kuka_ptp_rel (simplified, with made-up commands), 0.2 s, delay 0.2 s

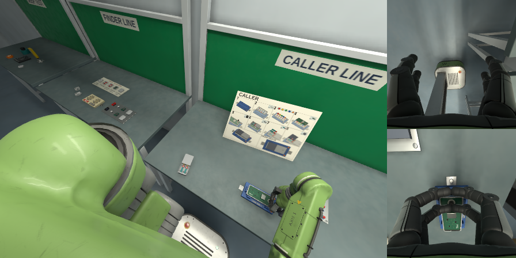R joints 2 -32 60 82 125 142 -58, 400 -210 37, 0 0 -100, -100 0 0, 0, tips 18 -7 131, 18 7 131, -18 7 131, -18 -7 131. L joints 93 -21 79 52 56 -142 137, 61 597 96, 0 0 -100, 99 -11 0, 126, tips 18 74 147, 18 -74 147, -18 -74 147, -18 74 147. Torso joints 706. Base. Camera 95 41 747, 53 32 -78, 52 -85 0

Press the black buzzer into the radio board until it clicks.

R: PTP_REL {A1 0.00, A2 0.67, A3 -1.66, A4 0.13, A5 1.17, A6 -1.57, A7 1.16}
R: SET_thumb({thumb_x 0.0, thumb_y -1.2, thumb_z 1.3})
R: SET_index({index_x 0.0, index_y 1.2, index_z 1.2})
R: SET_middle({middle_x 0.0, middle_y 1.2, middle_z 1.4})
R: SET_ring({ring_x 0.0, ring_y -1.3, ring_z 1.3})
L: PTP_REL {A1 -0.11, A2 -0.09, A3 0.09, A4 0.04, A5 -0.02, A6 -0.03, A7 0.12}
